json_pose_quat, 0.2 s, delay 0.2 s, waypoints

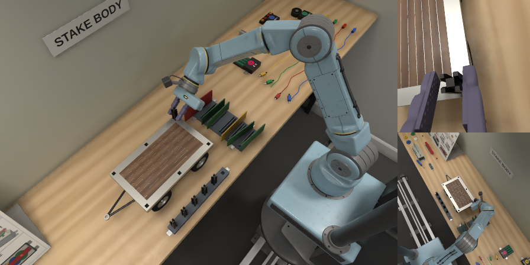R 583 269 984, 0 80 -60, 100 -1 -1, 26. Base. Camera 146 596 1740, 36 -37 -86, -74 -67 -2
{"arm": {"position": [0.583, 0.269, 0.984], "rotation": [0.318, -0.636, -0.628, -0.316], "gripper": 0.026}, "base": [0.000, 0.000, 0.000]}

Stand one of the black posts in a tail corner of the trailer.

{"arm": {"position": [0.587, 0.269, 1.004], "rotation": [0.321, -0.634, -0.626, -0.320]}}
